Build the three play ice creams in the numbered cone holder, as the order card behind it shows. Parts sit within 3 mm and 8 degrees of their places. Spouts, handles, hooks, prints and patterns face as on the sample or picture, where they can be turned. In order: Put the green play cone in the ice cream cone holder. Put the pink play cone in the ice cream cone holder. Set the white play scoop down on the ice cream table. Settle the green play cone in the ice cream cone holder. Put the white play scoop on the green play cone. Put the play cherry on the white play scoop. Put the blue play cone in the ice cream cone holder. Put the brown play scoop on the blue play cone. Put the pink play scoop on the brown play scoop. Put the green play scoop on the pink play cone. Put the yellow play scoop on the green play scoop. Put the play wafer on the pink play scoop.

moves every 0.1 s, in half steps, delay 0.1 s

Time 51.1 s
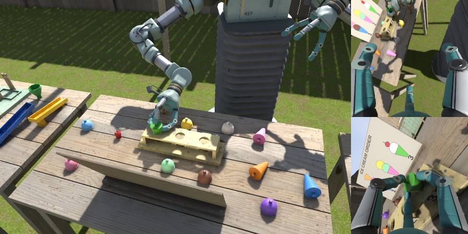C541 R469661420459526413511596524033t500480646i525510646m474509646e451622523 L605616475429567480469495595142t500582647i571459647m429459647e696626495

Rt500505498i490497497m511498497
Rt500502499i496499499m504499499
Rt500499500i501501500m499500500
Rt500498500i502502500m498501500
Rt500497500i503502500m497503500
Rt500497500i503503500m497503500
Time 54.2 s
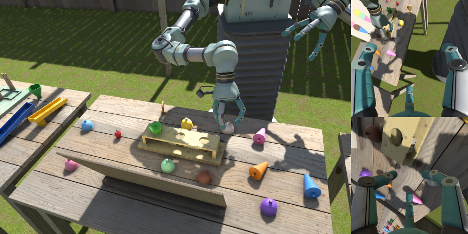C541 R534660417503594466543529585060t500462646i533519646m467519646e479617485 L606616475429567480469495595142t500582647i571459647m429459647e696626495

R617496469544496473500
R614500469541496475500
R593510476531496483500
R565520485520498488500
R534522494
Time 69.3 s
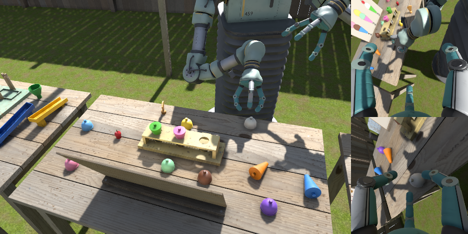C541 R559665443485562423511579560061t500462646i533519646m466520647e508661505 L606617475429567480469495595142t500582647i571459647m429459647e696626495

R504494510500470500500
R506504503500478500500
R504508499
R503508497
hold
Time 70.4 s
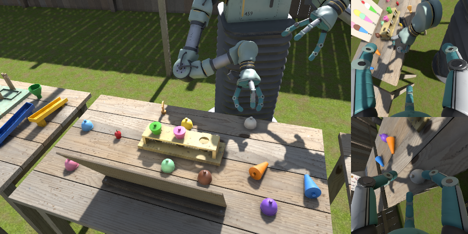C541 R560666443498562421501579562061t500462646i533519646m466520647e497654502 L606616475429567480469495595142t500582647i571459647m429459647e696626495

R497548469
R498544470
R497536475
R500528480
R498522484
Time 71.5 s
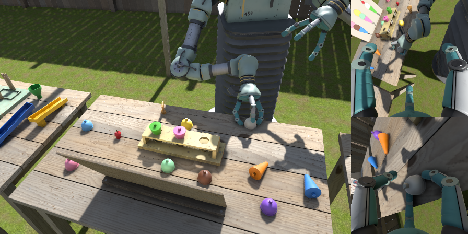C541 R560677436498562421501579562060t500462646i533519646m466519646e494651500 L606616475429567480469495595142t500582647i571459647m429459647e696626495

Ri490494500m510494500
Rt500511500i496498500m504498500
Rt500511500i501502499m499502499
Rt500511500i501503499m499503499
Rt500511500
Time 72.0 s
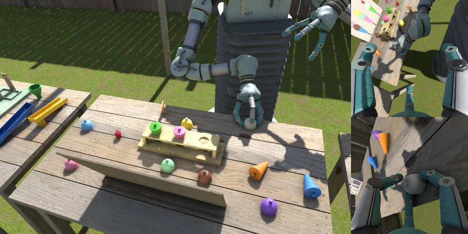C541 R560677436498562421501579562045t500478646i530516647m469516647e494651500 L606617475429567480469495595142t500582647i571459647m429459647e696626495

Rt500499500i495498499m505498499
Rt500499499i491495498m509495498
Rt500502496i487492496m513493496
R499494501t500505497i487493496m513494496
R499474501i487495496
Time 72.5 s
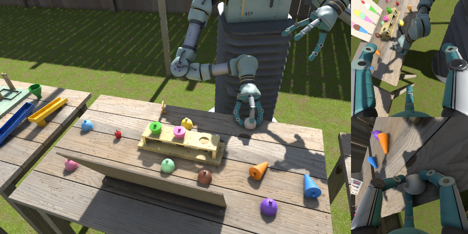C541 R560677436498562421501579562040t500481645i529514646m470515646e494651500 L606617475429567480469495595142t500582647i571459647m429459647e696626495

R492450500t500504499e497484486
R460430495500504500500e472470486
R423420487500506500500
R387426482500508500500t500504498i487496496
R368430478500508500500
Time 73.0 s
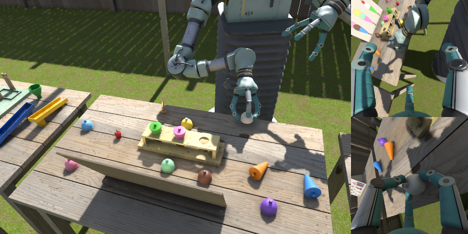C541 R554667434497562421502579562040t500482645i529514646m471515646e491648499 L606617475429567480469495595142t500582647i571459647m429459647e696626495

R360438478500510500500
R357440478500510500500
R355446476500510500500
R355448476500510500500
R354452475500512500500
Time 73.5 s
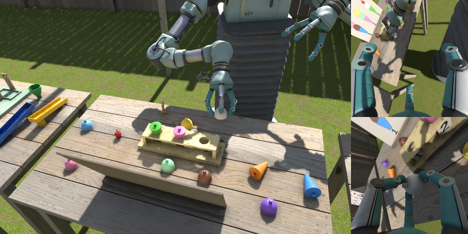C541 R526656429492562422506579562040t500482645i529515646m471515646e471634504 L606616475429567480469495595142t500582647i571459647m429459647e696626495

R353458476500512500500i487496496
R351462475500512500500
R350468476499510499500
R348472475497510500500
R348476475497510500500
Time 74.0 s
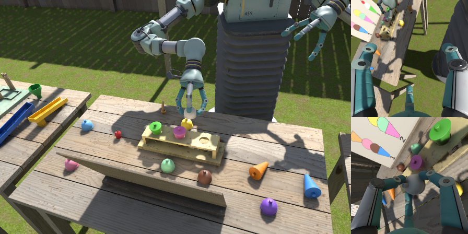C541 R497649424486562423511578561040t500482645i529515646m470515646e454620515 L605616475429567480469495595142t500582647i571459647m429459647e696626495

R354478475499508501500
R365482478500508500500
R395496484m513496496
R431512491
R465518496t500503499
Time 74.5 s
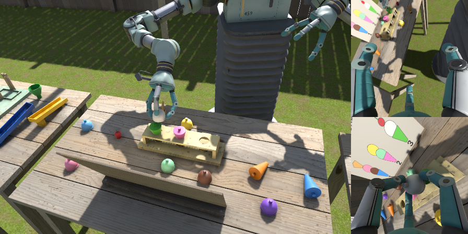C541 R471647419482562423514579560040t500482645i529515646m471515646e446611525 L605616475429567480469495595142t500582647i571459647m429459647e696626495

R487514499i487497496
R497506500
hold
hold
hold
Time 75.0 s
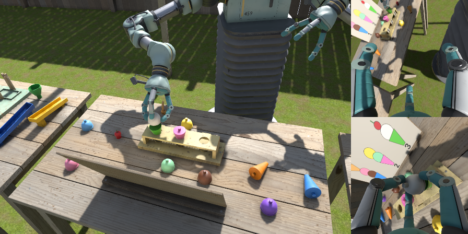C541 R468649418482562423514579560040t500481645i529515646m471515646e446611526 L605616475429567480469495595142t500582647i571459647m429459647e696626495

hold
hold
R503496503
R506496503
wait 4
R501504501503500503500
R503512500504500504500
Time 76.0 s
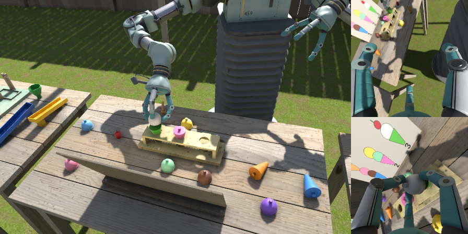C541 R468649418482562423514579560040t500481645i529515646m471515646e446611526 L605616475429567480469495595142t500582647i571459647m429459647e696626495

R503518500
R503522500
R501522501
R500524503
R500524503m513498497
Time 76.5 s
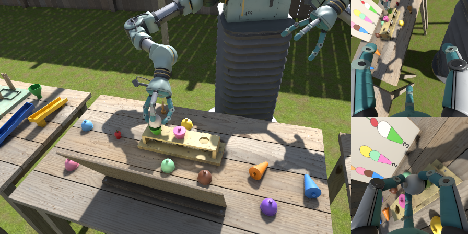C541 R468652418481562424513578561040t500480646i529513646m470513646e447612525 L605616476429567480469495595142t500582647i571459647m429459647e696626495

hold
hold
R501506501501500499500
Rm514499497
Ri487500497
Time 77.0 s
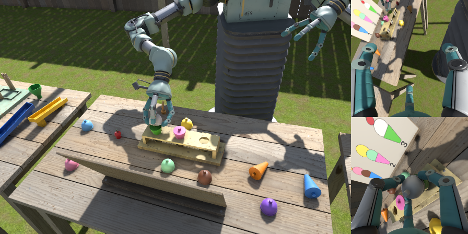C541 R468655418481563425513578562039t500481645i529512645m471512646e447613525 L605617475429567480469495595142t500582647i571459647m429459647e696626495

hold
Rt500503499i486500497
hold
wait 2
Ri486500497
hold
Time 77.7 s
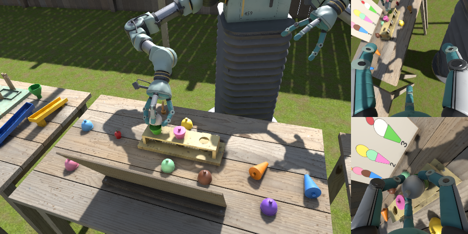C541 R468655418481563425513578562039t500481645i529513645m471513646e447613525 L605616475429567480469495595142t500582647i571459647m429459647e696626495

hold
hold
hold
hold
hold
Rt500502499m514499497
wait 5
Rm514500496
hold
Ri485500497
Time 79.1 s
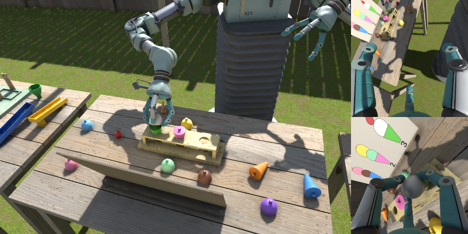C541 R468655418481563425513578562039t500481645i529513646m471513646e447613525 L605616475429567480469495595142t500582647i571459647m429459647e696626495

R501502501
hold
hold
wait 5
R501490501
R501478501i485500496
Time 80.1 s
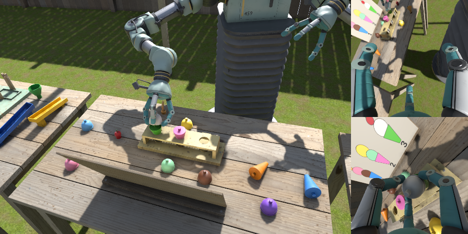C541 R468655418481563425513578562039t500481645i529514646m471513646e447613525 L605616475429567480469495595142t500582647i571459647m429459647e696626495

R501468501
R501464501m514500497
R503472503t500501500i485498496
R503482503
hold
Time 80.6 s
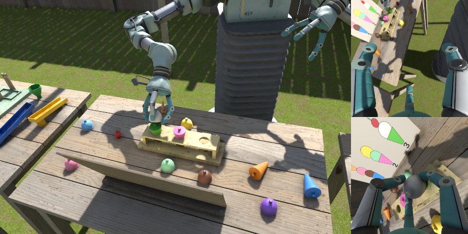C541 R468650418481563425513577562039t500482645i529515646m471515646e447611525 L605616475429567480469495595142t500582647i571459647m429459647e696626495

R501492501
hold
hold
hold
R497476506
R490464516
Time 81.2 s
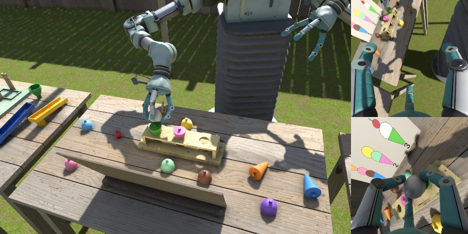C541 R468650418481563425513577562039t500482645i529515646m471515646e446611525 L605616475429567480469495595142t500582647i571459647m429459647e696626495

R469480540500502500500
R447516566
R430552586500504500500t500499500
R423570596500504500500
R422576597500506500500t500503498i488495496m512495496
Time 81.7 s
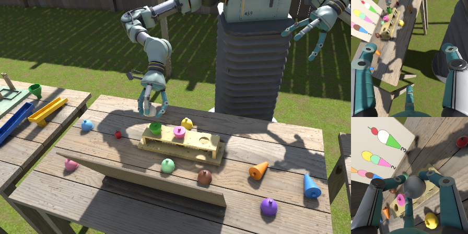C541 R462650425480563425514577562039t500482645i529515646m471515646e442606533 L605616475429567480469495595142t500582647i571459647m429459647e696626495

R422578597t500504498
R423578596500504500500
R428578591501504501500
R443574573
R462570550
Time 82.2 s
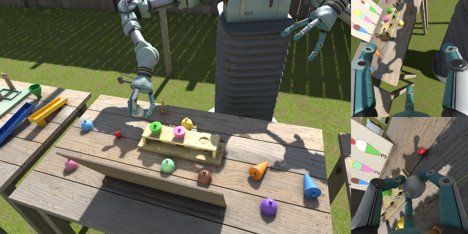C541 R446665444478563426516578561039t500482644i529514646m471514646e438598548 L605616475429567480469495595142t500582647i571459647m429459647e696626495

R482558527m513497497
R494544511
R501526504i487497497
R501512501
R503504503i487497496
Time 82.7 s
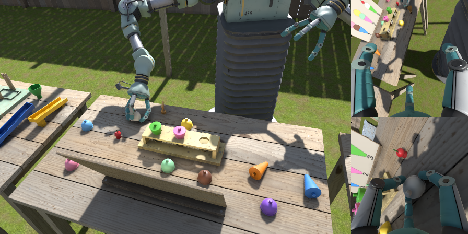C541 R441677450477564426516577561039t500483644i529514646m471514646e438599549 L605616475429567480469495595142t500582647i571459647m429459647e696626495

hold
hold
Rm513497496
R501496501
hold
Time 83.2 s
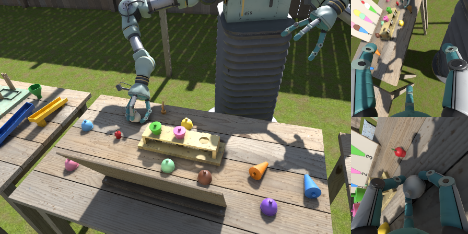C541 R441678450477564426516577562039t500483644i529514646m471514646e439600549 L605616475429567480469495595142t500582647i571459647m429459647e696626495

Rt500501499i493499498m507499498
Rt500499500i499500500m500500501
Rt500498500i501501500m499501500
Rt500497500i502501500m498501500
Rt500496500i503502500m497502499
Rt500487501i507505500m494505500
Rt500484502i507506500m493506500
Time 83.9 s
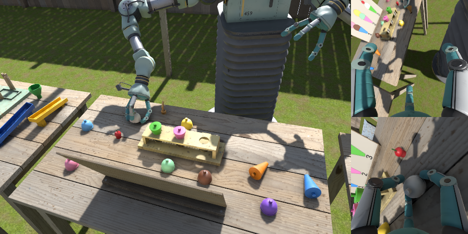C541 R441678450477564426516577562046t500478644i532516646m468516646e439600549 L605616475429567480469495595142t500582647i571459647m429459647e696626495

Rt500486501i503504500m497504500
Rt500492501i499501500m498504500
Rm499504500
R504492510t500498501i497501501m499505501
R507480521i498501500
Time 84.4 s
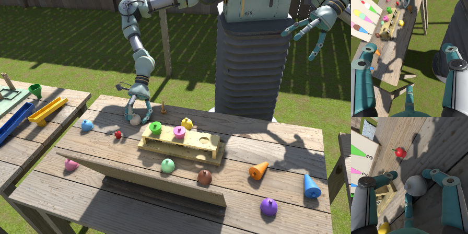C541 R441677450477563426516577561062t500462646i535519646m464518646e439600549 L605616475429567480469495595142t500582647i571459647m429459647e696626495

R515462537497500500500t500499500m498506501
R522442546i499500500
R540426533492502500500m502499500
R558416504484504502500m503496500
R577416469477504503500
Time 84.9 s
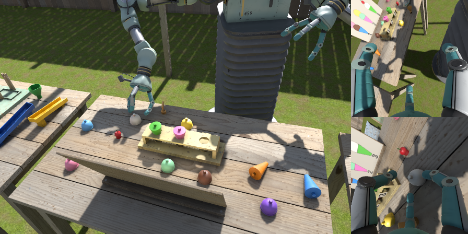C541 R445669456477562425517579560064t500461647i534520647m464523647e438592553 L605616475429567480469495595142t500582647i571459647m429459647e696626495

R587420445470506505500
R592434431468506505500
R598448422466506503500
R597464421469504503500
R591478421472504503500
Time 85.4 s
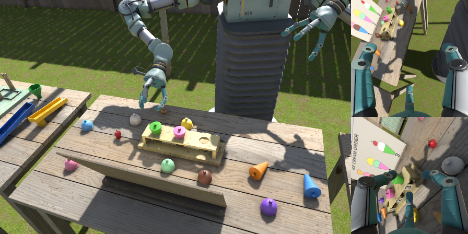C541 R462656444472546416517589543062t500461646i533520647m466520647e439600548 L605616475429567480469495595142t500582647i571459647m429459647e696626495

R570490431479504502500
R543500444487502502500
R518502462
R504504479
hold
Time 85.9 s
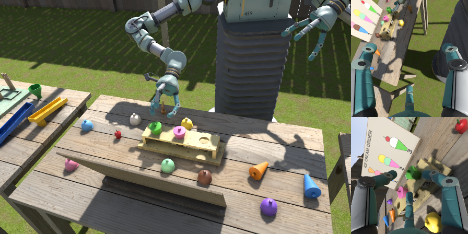C541 R472654432470536411516593532062t500461646i533520647m466520647e445618537 L605616475429567480469495595142t500582647i571459647m429459647e696626495

R500500497
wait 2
R501496501
hold
R500496500t500503500i497498500m503498500
R496502484499500501500i496497499m505497499
R490510468i498498500m503498500
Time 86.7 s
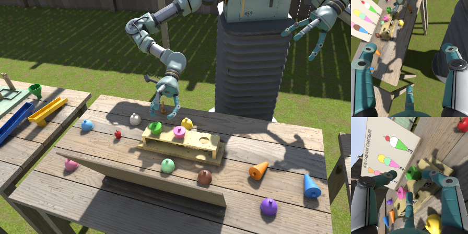C541 R472655431471536411516593532061t500461646i533520647m466519647e445618536 L605616475429567480469495595142t500582647i571459647m429459647e696626495

R485518452t500503500i496497499m504498499
R482520446t500501500i500500501m500501500
R484518454i501500500m499500500
R487512462
R491506477m499500500
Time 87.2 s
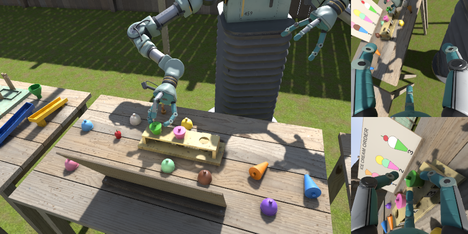C541 R469658422470535411516593532053t500465646i530517647m470518646e448622532 L605617475429567480469495595142t500582647i571459647m429459647e696626495

hold
hold
hold
hold
Rt500508500i493496500m507496500
Rt500512500i490494500m510494500
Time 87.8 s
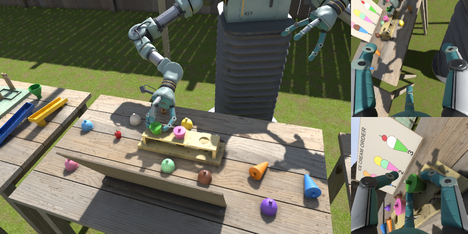C541 R468659419470535411516593532055t500465646i531518646m469517646e449623530 L605616475429567480469495595142t500582647i571459647m429459647e696626495

Rt500512500i490494500m510494500
Rt500512500i498500500m501500500
Rt500512500i501502499m499502499
Rt500512500
Rt500500499i492497498m509496498
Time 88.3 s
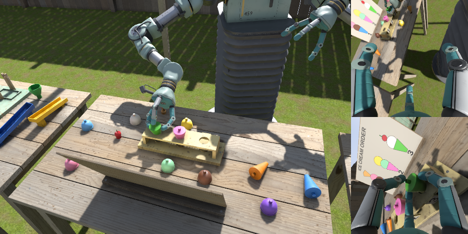C541 R468659419470535411516593532036t500485647i527515647m472515647e449623530 L605616475429567480469495595142t500582647i571459647m429459647e696626495

Rt500500497i487493496m513493496
Rt500502496i484491495m516491495
Ri486494495m514494495
R503494503497500503500t500505497i486496496m514496496
R506490506492500509500
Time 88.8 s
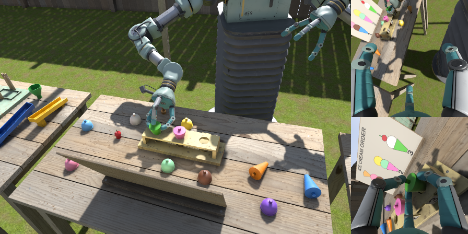C541 R468659419470535411516594532033t500483645i526512646m474512647e449623530 L605616475429567480469495595142t500582647i571459647m429459647e696626495

R509486508489500511500
R507484510487500513500t500504498
R506486508490500510500m514495495
R504490507493500507500i486495495
hold
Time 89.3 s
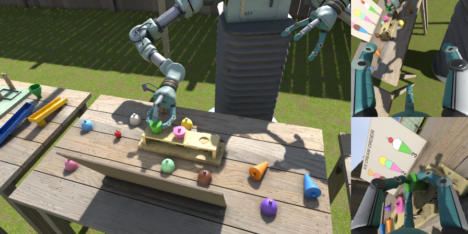C541 R469657420468528409509596526033t500483645i526512647m474512647e449625531 L605616475429567480469495595142t500582647i571459647m429459647e696626495

hold
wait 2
R501504501501500501500
R501510501t500504499
R501514501504500501500
R501514501
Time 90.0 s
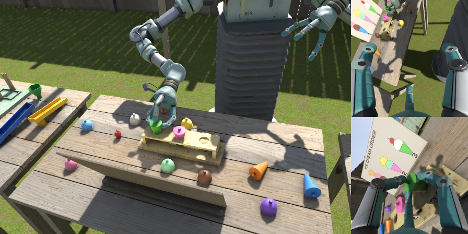C541 R469658421468526409508596525033t500483645i526512647m474512647e450625531 L605616475429567480469495595142t500582647i571459647m429459647e696626495

R501514501
R501512501
R503508503
Ri487495495
hold
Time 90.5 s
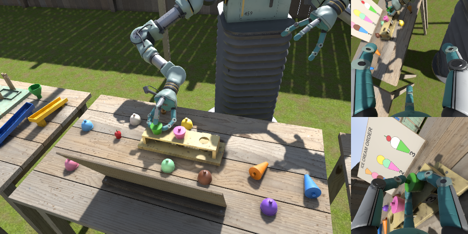C541 R469661420468528409508596527033t500483645i526512647m474512647e450626531 L605616475429567480469495595142t500582647i571459647m429459647e696626495

R501498501t500503498m514495495
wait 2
Rt500502499i493498498m507498498
Rt500501500i500501500m500501500
Rt500499500i501501500m499501500
Rt500498500i502502500m498502500
Rt500496500i503502500m497502500
Rt500488501i506505500m494505500
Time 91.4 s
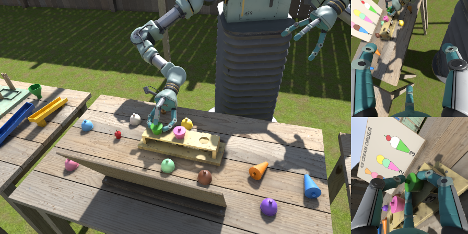C541 R469661420468528409508596527037t500481645i528513647m472513647e450627531 L605616475429567480469495595142t500582647i571459647m429459647e696626495

Rt500483501i509507500m492507500
Rt500485501i505505500m495505500
Ri501503500m498503500
Rm500503500
R504496513
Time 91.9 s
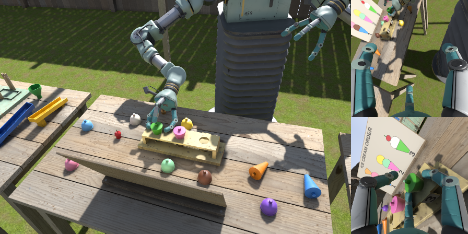C541 R469661420468528409508596527060t500463646i535519647m466517647e450627531 L605616475429567480469495595142t500582647i571459647m429459647e696626495

R510494527t500499500m500503500
R515492551m500504500
R518488573501502499500e482480533
R503488589507508496500
R476490596515516490500m500499500
